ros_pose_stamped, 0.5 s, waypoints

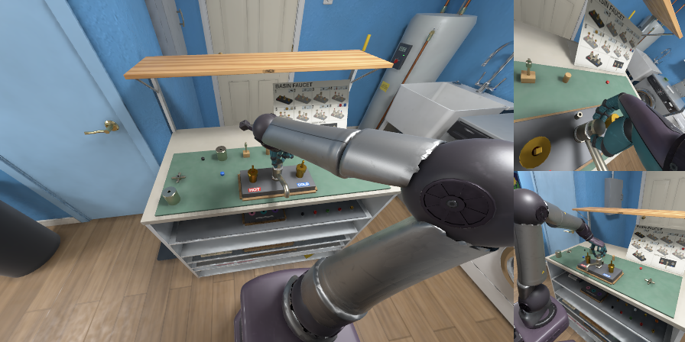R 490 0 133, 0 0 -100, 72 -69 0, 25, tips 12 26 124, 25 65 125, 7 68 125, -10 43 56, -22 42 51. Base. Head -7 46. Camera 21 144 580, 69 -9 -72, -13 -99 0
pose: {position: {x: 0.4897, y: 0.0002, z: 0.1326}, orientation: {x: -0.920, y: -0.393, z: -0.001, w: 0.001}}
gripper: {position: 0.0253}
thumb: {thumb_x: 0.0121, thumb_y: 0.0261, thumb_z: 0.1237}
index: {index_x: 0.0246, index_y: 0.0652, index_z: 0.1248}
middle: {middle_x: 0.0067, middle_y: 0.0675, middle_z: 0.1251}
ring: {ring_x: -0.0098, ring_y: 0.0434, ring_z: 0.0557}
little: {little_x: -0.0218, little_y: 0.0417, little_z: 0.0510}
base: {forward: 0.0000, left: 0.0000, turn_left: 0.000}
head: {pan: -0.130, tilt: 0.800}

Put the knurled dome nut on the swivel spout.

pose: {position: {x: 0.4902, y: -0.0018, z: 0.1319}, orientation: {x: -0.996, y: 0.086, z: -0.001, w: 0.000}}
gripper: {position: 0.0103}
thumb: {thumb_x: 0.0166, thumb_y: 0.0514, thumb_z: 0.1152}
index: {index_x: 0.0217, index_y: 0.0537, index_z: 0.1214}
middle: {middle_x: 0.0054, middle_y: 0.0543, middle_z: 0.1205}
ring: {ring_x: -0.0098, ring_y: 0.0430, ring_z: 0.0557}
little: {little_x: -0.0212, little_y: 0.0410, little_z: 0.0512}
base: {forward: 0.0000, left: -0.0002, turn_left: 0.000}
